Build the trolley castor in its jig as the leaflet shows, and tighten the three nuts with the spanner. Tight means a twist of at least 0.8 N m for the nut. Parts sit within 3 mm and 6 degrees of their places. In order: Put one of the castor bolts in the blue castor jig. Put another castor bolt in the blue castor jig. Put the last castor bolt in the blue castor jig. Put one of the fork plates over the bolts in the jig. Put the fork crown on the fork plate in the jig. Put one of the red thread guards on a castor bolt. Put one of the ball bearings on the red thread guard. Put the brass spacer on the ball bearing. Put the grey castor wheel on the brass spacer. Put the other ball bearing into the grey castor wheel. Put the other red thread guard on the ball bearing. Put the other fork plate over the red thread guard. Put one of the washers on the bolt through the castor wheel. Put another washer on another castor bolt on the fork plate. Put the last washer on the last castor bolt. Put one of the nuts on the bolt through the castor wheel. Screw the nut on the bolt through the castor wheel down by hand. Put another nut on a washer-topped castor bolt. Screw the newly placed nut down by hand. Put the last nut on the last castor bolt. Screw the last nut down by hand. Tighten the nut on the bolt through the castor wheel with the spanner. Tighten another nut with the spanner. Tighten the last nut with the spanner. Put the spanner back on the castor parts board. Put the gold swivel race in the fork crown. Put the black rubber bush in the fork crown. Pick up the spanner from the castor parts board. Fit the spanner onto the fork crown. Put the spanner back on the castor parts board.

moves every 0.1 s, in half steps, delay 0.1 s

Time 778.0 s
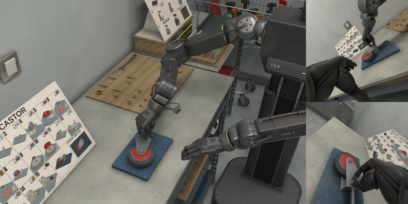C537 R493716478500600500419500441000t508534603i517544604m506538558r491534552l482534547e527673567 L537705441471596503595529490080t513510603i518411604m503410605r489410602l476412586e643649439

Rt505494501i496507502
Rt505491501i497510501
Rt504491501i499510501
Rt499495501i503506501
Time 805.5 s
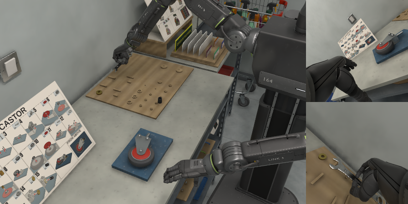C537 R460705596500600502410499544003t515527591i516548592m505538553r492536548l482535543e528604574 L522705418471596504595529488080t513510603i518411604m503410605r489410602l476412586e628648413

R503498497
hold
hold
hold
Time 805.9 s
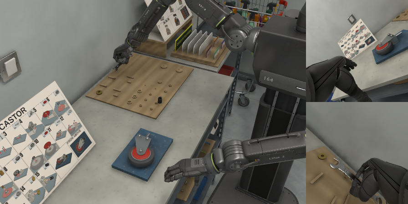C537 R460705596500600501410499544003t515527591i516548592m505538552r492536547l482535543e528604574 L522705418471596504595529488080t513510603i518411604m503410605r489410602l476412586e628649414

hold
hold
hold
hold
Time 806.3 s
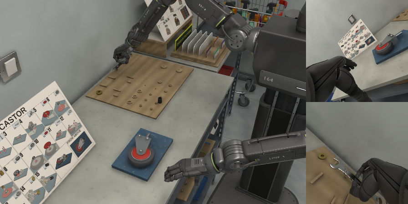C537 R460705596500600501410499544003t515527591i516548592m505538552r492536547l482535543e528604574 L522705419471596504595529488080t513510603i518411604m503410605r489410602l476412586e628649414

hold
hold
Re506506513
Re513508523
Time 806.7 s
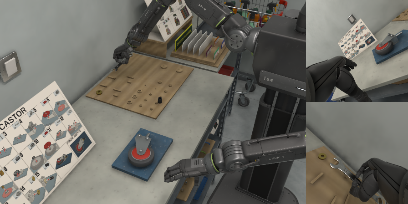C537 R460705596500600502410499544003t515527591i516548592m505538552r492536547l482535543e528604574 L522705418471596504595529488080t513510603i518411604m503410605r489410602l476412586e628649414

Re518512532
Re519514534
Re523518538
Re526524541
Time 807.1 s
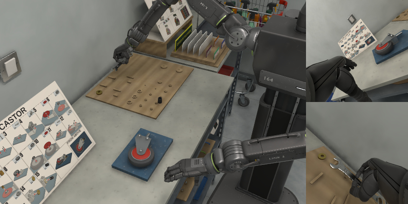C537 R460705596500600501410499544003t516527591i516548592m505538552r492536547l482535543e531605579 L522705418471596504595529488080t513510603i518411604m503410605r489410602l476412586e628649414

Re530528546
Re532534549
Re534542550
Re533544546
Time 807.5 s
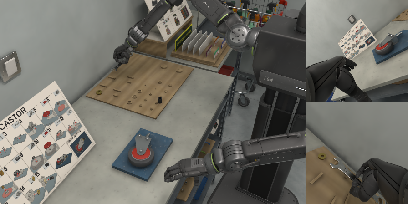C537 R460705596500600502410499544003t516527591i516548592m505538552r492536547l482535543e536610587 L522705418471596504595529488080t513510603i518411604m503410605r489410602l476412586e628649414

R503490500
R501480499e516510515
R503468495500494500500
R504460486500490500500
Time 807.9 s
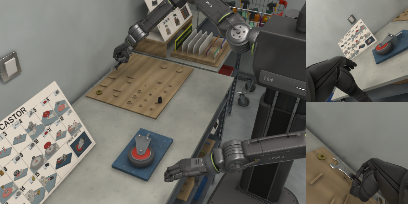C537 R460703596500600501410499544003t516527591i516548592m505538552r492536547l482535543e541614593 L522705418471596504595529488080t513510603i518411604m503410605r489410602l476412586e628649414

R506466465499480499500
R507480441499472499500
R506492420497462500500
R504498408497458500500
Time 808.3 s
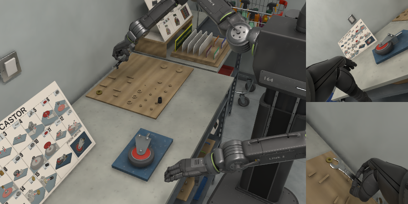C537 R461699589500600501405500532003t516527591i516548592m505538552r492536547l482535543e544611593 L522705418471596504595529488080t513510603i518411604m503410605r489410602l476412586e628649414

R505502400497456497500
R505506397497456497500
R508508397497454497500
R506506398497454497500
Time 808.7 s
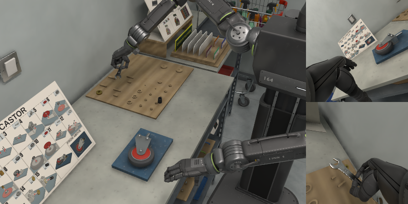C537 R461699571501600500400501506003t516527591i516548592m505538552r492536547l482535543e542611592 L522705418471596504595529488080t513510603i518411604m503410605r489410602l476412586e628649414

R508506400497454497500
R508508400497454497500
R509508399499454499500
R509506399500456497500
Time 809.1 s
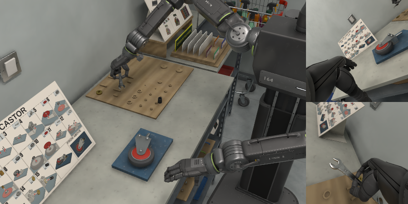C537 R462701553503600500403503477003t516527591i516548592m505538552r492536547l482535543e537612589 L522705418471596504595529488080t513510603i518411604m503410605r489410602l476412586e628649414

R509504399500456497500
R509502399499454496500
R508502397497454497500
R509502399499454499500
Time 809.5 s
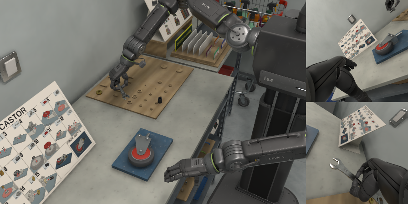C537 R463702535505600502413506452003t516527591i516548592m505538552r492536547l482535543e531616586 L522705418471596504595529488080t513510603i518411604m503410605r489410602l476412586e628649414

R506504398500456497500
R506504401500456497500
R506504401500456497500
R508504400500454497500
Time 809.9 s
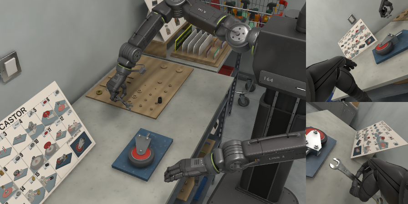C537 R464703517507600504429507430003t516527591i516548592m505538552r492536547l482535543e525624582 L522705418471596504595529488080t513510603i518411604m503410605r489410602l476412586e628649414

R508504397501454499500
R508504397501454499500
R507504396501456499500
R505504394501456499500
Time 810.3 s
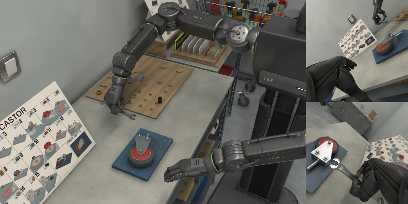C537 R465704499507600507452509413003t516527591i516548592m505538552r492536547l482535543e518635574 L522705418471596504595529488080t513510603i518411604m503410605r489410602l476412586e628649414

R507506396501456499500
R507506396501454499500
R508504397501454499500
R508504400501456499500e478546394
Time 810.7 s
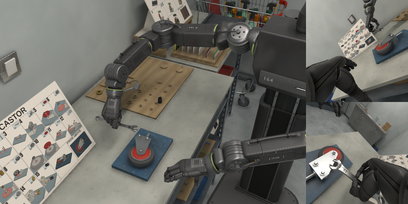C537 R465706481506599510478511403003t516527591i516548592m505538552r492536547l482535543e511648560 L522705418471596504595529488080t513510603i518411604m503410605r489410602l476412586e628649414

R510506406501458501500e484536394
R508508413501462501500
R507514427501466501500
R507520441501472501500
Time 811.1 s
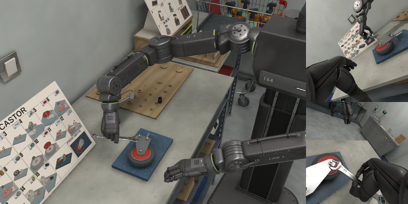C537 R466708464504599512503512401003t516527591i516548592m505538552r492536547l482535543e508656542 L522705418471596504595529488080t513510603i518411604m503410605r489410602l476412586e628649414

R507524462501480501500
R505524482501488501500
R503516495
hold
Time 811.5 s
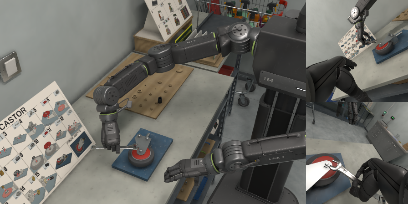C537 R466712457502599514515513402003t516527591i516548592m505538552r492536547l482535543e508659530 L522705418471596504595529488080t513510603i518411604m503410605r489410602l476412586e628649414

hold
hold
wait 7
R503502500499500496500
R503508500499500493500
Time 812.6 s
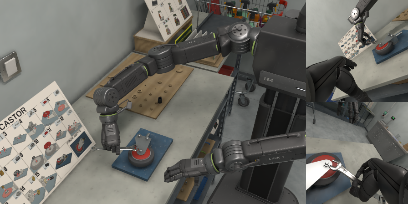C537 R466713457502599514515513402003t516527591i516548592m505538552r492536547l482535543e509660529 L522705418471596504595529488080t513510603i518411604m503410605r489410602l476412586e628649414

R503514500499500490500
R504516502499500490500
R504516502499500490500
R506514500499500490500
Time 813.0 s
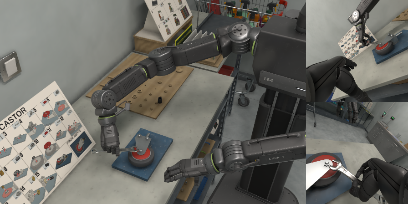C537 R466716457507599513516512402003t516527591i516548592m505538552r492536547l482535543e509661526 L522705418471596504595529488080t513510603i518411604m503410605r489410602l476412586e628649414

R503514500
R504512502
R504510502
R504506502
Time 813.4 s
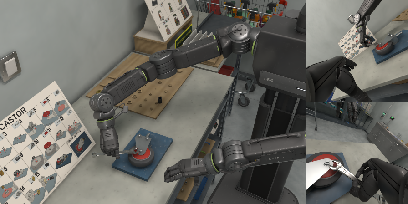C537 R466719457512598513517511402003t516527591i516547592m505538552r492536547l482535543e510662523 L522705418471596504595529488080t513510603i518411604m503410605r489410602l476412586e628649414

hold
R504500502
hold
hold
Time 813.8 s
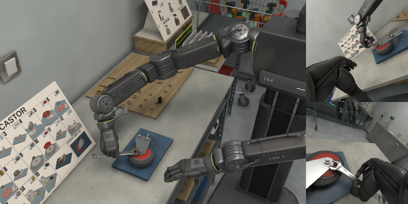C537 R466720457512598513516511402003t516527591i516547592m505538552r492536547l482535543e510663523 L522705418471596504595529488080t513510603i518411604m503410605r489410602l476412586e628649414

hold
R507498502
R511498504
R514496504
R515496505500502500500
R515496505
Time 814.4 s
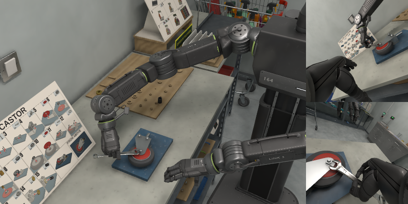C537 R467720458512598513516511402003t516527591i516548592m505538552r492536547l482535543e510663524 L522705418471596504595529488080t513510603i518411604m503410605r489410602l476412586e628649414

R515496505
R515496505
R515498505
R512498505
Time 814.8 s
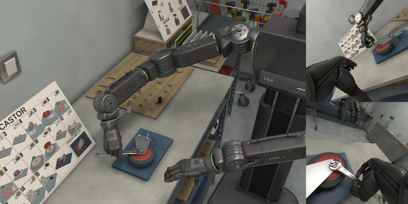C537 R469720458512598513516511402003t516527591i516547592m505538552r492536547l482535543e510663528 L522705418471596504595529488080t513510603i518411604m503410605r489410602l476412586e628649414

R512496505
hold
hold
hold
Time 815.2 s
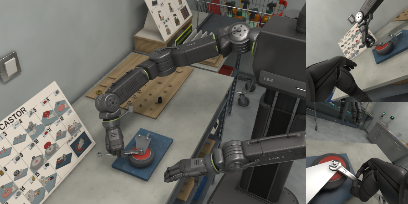C537 R471720459512598513516511402003t515527591i516547591m505538552r492536547l482535543e510663530 L522705418471596504595529488080t513510603i518411604m503410605r489410602l476412586e628649414

R502498506500506500500
R502498511500514500500
R502498514500520500500
R503496516500522500500
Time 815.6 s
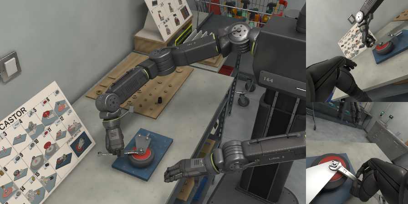C537 R471720460512598513512511401003t515527591i516548591m505538552r492536547l482535543e510663531 L522705418471596504595529488080t513510603i518411604m503410605r489410602l476412586e628649414

R505498514500522500500
R505496514500522500500
R505498514500520500500
R505498514500520500500
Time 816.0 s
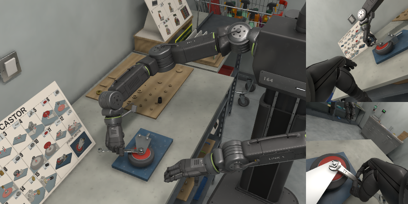C537 R471720462514598511499511401003t515527591i516548592m505538552r492536547l482535543e509663537 L522705418471596504595529488080t513510603i518411604m503410605r489410602l476412586e628649414

R505498514500520500500
R506498516500520500500
R505496512500514500500
hold
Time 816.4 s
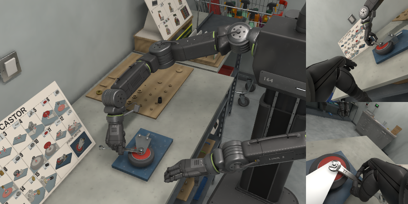C537 R471720464515598509486511402003t515528590i516548592m505538552r492536547l482535543e509661542 L522705418471596504595529488080t513510603i518411604m503410605r489410602l476412586e628649414

hold
R505498503
hold
hold
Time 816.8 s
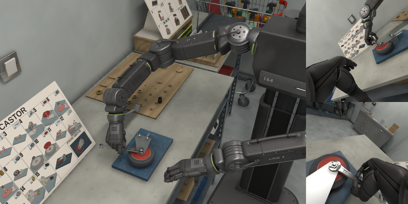C537 R471720465516598508483511402003t515528590i516549592m505538552r492536547l482535543e510661543 L522705418471596504595529488080t513510603i518411604m503410605r489410602l476412586e628649414

R505498509500508500500
R506498513500516500500
R507498517500522500500
R507498517500524500500
